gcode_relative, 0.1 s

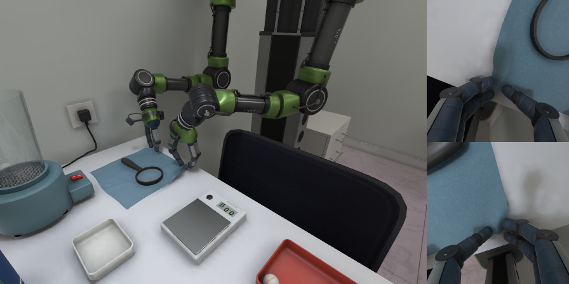R 463 -215 777, 0 1 -100, -31 -95 -1, 15, tips 0 -16 145, 12 16 146, -12 16 147. L 464 -41 777, 0 -1 -100, 32 -95 1, 10, tips 0 15 145, 12 -13 146, -12 -12 147. Base. Camera 844 430 1181, -65 -59 -47, -67 74 0

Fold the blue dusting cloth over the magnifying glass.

T1 G91 G1 X1.1 Y1.2 Z-0.7 A0.0 B0.0 C0.0 S6.8
T1 M100 (index) 0.0 -2.0 0.3
T1 M100 (middle) 0.0 -2.0 -0.6
T2 G91 G1 X1.1 Y-1.5 Z-0.1 A0.0 B0.0 C0.0 S2.2
T2 M100 (index) 0.0 1.4 -0.1
